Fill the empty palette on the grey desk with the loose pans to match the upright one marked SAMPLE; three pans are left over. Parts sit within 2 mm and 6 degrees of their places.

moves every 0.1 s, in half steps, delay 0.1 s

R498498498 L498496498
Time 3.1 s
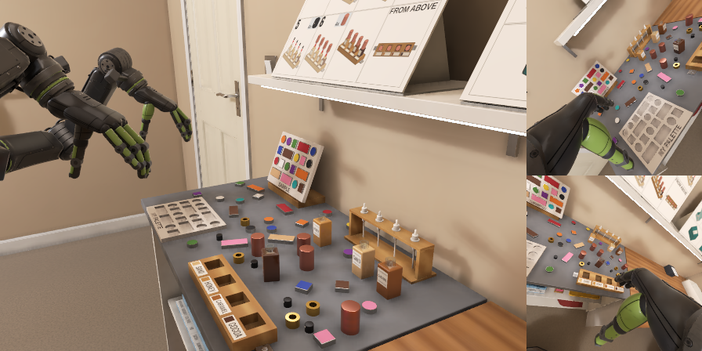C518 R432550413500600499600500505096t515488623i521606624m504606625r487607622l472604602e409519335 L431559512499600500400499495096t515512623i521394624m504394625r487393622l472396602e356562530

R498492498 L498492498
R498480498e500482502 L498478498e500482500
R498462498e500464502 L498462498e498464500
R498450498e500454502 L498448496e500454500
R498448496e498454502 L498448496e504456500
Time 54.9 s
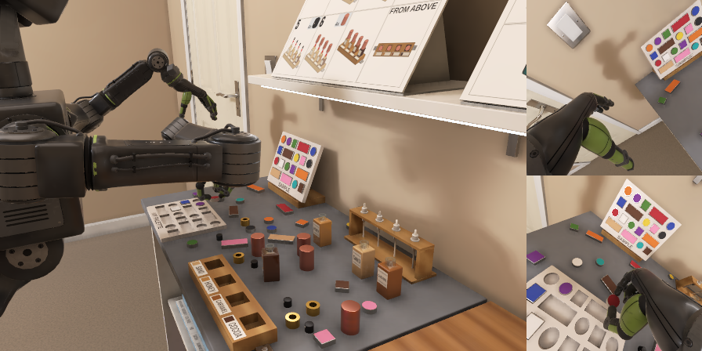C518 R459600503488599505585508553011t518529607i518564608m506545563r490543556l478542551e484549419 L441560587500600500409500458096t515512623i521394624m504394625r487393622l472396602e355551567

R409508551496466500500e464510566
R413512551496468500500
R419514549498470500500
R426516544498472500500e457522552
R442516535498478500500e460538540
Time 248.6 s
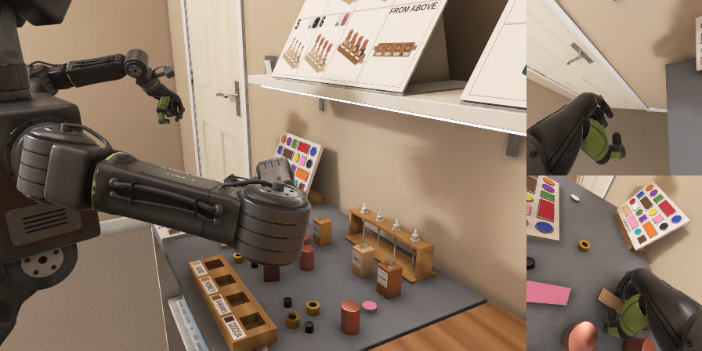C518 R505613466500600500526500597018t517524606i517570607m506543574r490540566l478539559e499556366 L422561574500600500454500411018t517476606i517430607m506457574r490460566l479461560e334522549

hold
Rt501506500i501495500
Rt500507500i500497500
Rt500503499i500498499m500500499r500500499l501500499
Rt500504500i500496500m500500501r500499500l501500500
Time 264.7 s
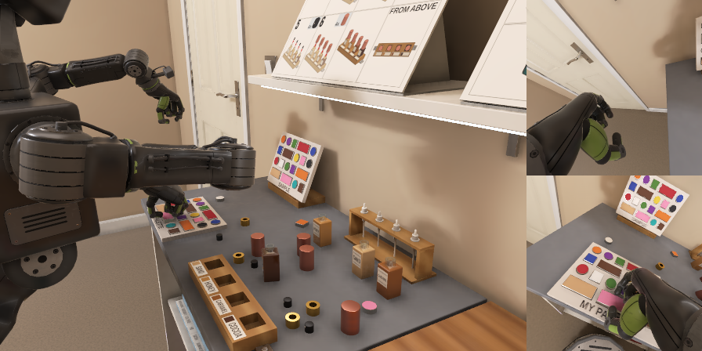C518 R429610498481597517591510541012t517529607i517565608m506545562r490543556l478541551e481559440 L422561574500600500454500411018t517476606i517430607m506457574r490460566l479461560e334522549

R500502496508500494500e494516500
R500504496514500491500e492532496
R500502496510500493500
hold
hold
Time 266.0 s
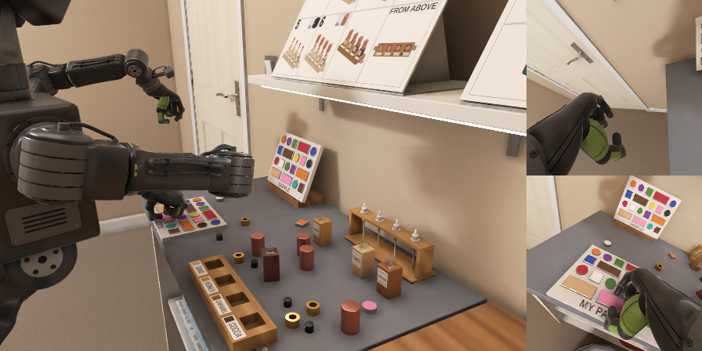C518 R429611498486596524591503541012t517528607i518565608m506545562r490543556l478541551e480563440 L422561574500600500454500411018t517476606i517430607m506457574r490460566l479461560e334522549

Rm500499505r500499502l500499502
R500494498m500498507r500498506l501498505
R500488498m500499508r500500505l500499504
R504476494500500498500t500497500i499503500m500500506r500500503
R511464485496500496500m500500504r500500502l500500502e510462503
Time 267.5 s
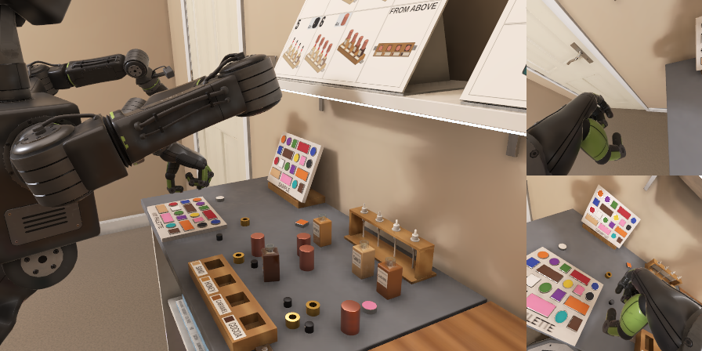C518 R453583473498600504591500541018t517524606i517570608m506544574r490540566l478539559e493517420 L422561574500600500454500411018t517476606i517430607m506457574r490460566l479461560e334522549

R495476480
R495490490498500498500
hold
hold
hold
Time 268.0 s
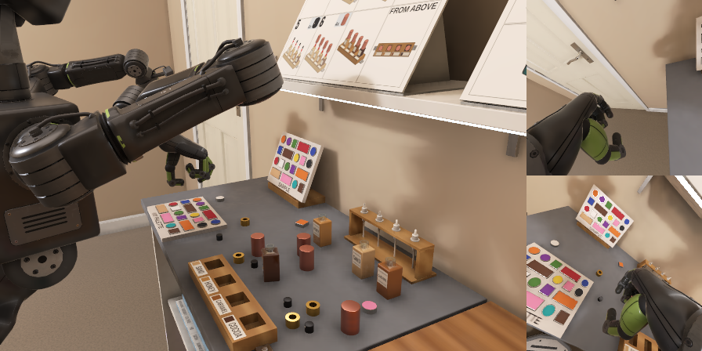C518 R454578469500600501591500542018t517524606i517570608m506544574r490540566l478539560e493513416 L422561574500600500454500411018t517476606i517430607m506457574r490460566l479461560e334522549

hold
hold
R498498498
hold
hold
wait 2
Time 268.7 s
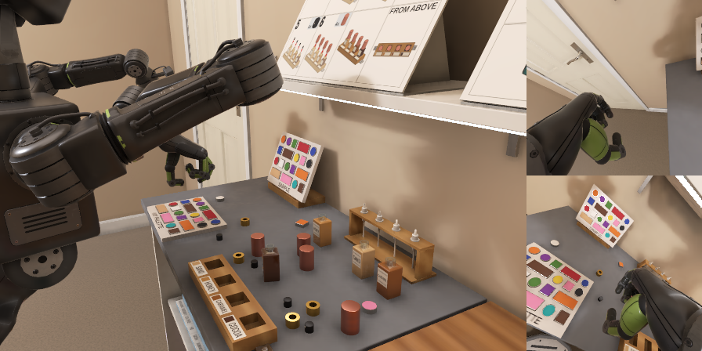C518 R454578469500600500591500541018t517524606i517570608m506544574r490540566l478539560e493513416 L422561574500600500454500411018t517476606i517430607m506457574r490460566l479461560e334522549

hold
hold
hold
hold
hold
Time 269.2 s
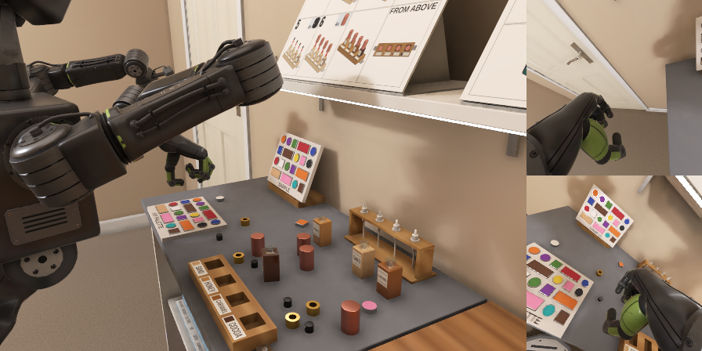C518 R454578469500600500591500541018t517524606i517570608m506544574r490540566l478539560e493513416 L422561574500600500454500411018t517476606i517430607m506457574r490460566l479461560e334522549

done
